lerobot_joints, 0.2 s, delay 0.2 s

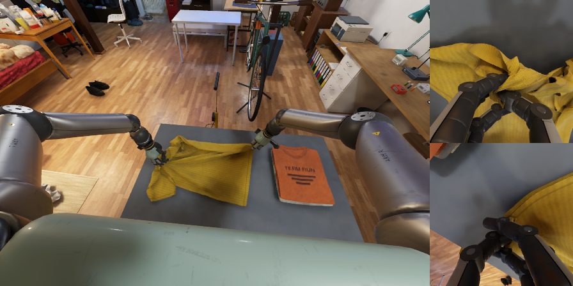R joints 78 23 -123 56 -37 15 -15, 655 -196 83, 13 23 -96, -85 52 1, 0, tips 0 8 140, 23 -15 138, 0 22 152, -23 -14 139. L joints 80 50 -123 82 -45 9 -71, 498 339 83, -4 -18 -98, 96 -27 1, 0, tips 0 3 142, 23 7 141, 0 -14 149, -23 14 139. Torso joints 899. Base. Head 5 55. Camera 129 8 835, 57 5 -82, 9 -100 0
{"right_j1.pos": 78.2, "right_j2.pos": 23.1, "right_j3.pos": -123.5, "right_j4.pos": 56.5, "right_j5.pos": -36.7, "right_j6.pos": 15.1, "right_j7.pos": -14.9, "right_grip.pos": 0, "right_thumb_x.pos": 0.0, "right_thumb_y.pos": 7.8, "right_thumb_z.pos": 139.6, "right_index_x.pos": 23.0, "right_index_y.pos": -15.0, "right_index_z.pos": 138.3, "right_middle_x.pos": 0.0, "right_middle_y.pos": 21.9, "right_middle_z.pos": 151.7, "right_ring_x.pos": -23.0, "right_ring_y.pos": -14.0, "right_ring_z.pos": 138.8, "left_j1.pos": 80.0, "left_j2.pos": 49.7, "left_j3.pos": -122.6, "left_j4.pos": 82.3, "left_j5.pos": -45.3, "left_j6.pos": 8.6, "left_j7.pos": -71.4, "left_grip.pos": 0, "left_thumb_x.pos": 0.0, "left_thumb_y.pos": 2.7, "left_thumb_z.pos": 142.4, "left_index_x.pos": 23.0, "left_index_y.pos": 6.8, "left_index_z.pos": 141.4, "left_middle_x.pos": 0.0, "left_middle_y.pos": -14.3, "left_middle_z.pos": 149.2, "left_ring_x.pos": -23.0, "left_ring_y.pos": 14.4, "left_ring_z.pos": 138.8, "t1.pos": 899.3, "forward.pos": 0.0, "left.pos": 0.0, "turn_left.pos": 0.0, "pan.pos": 5.0, "tilt.pos": 54.9}

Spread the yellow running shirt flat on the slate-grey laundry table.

{"right_j1.pos": 78.2, "right_j2.pos": 23.1, "right_j3.pos": -123.5, "right_j4.pos": 56.5, "right_j5.pos": -36.7, "right_j6.pos": 15.1, "right_j7.pos": -14.9, "right_grip.pos": 0, "right_thumb_x.pos": 0.0, "right_thumb_y.pos": 23.3, "right_thumb_z.pos": 126.1, "right_index_x.pos": 23.0, "right_index_y.pos": -15.3, "right_index_z.pos": 138.2, "right_middle_x.pos": 0.0, "right_middle_y.pos": -14.0, "right_middle_z.pos": 136.6, "right_ring_x.pos": -23.0, "right_ring_y.pos": -13.5, "right_ring_z.pos": 138.8, "left_j1.pos": 80.4, "left_j2.pos": 50.9, "left_j3.pos": -122.4, "left_j4.pos": 79.5, "left_j5.pos": -45.2, "left_j6.pos": 13.7, "left_j7.pos": -74.5, "left_grip.pos": 0, "left_thumb_x.pos": 0.0, "left_thumb_y.pos": -21.2, "left_thumb_z.pos": 125.6, "left_index_x.pos": 23.0, "left_index_y.pos": 12.7, "left_index_z.pos": 138.1, "left_middle_x.pos": 0.0, "left_middle_y.pos": 12.5, "left_middle_z.pos": 137.8, "left_ring_x.pos": -23.0, "left_ring_y.pos": 14.7, "left_ring_z.pos": 138.7, "t1.pos": 899.3, "forward.pos": 0.0, "left.pos": 0.0, "turn_left.pos": 0.0, "pan.pos": 5.0, "tilt.pos": 54.9}
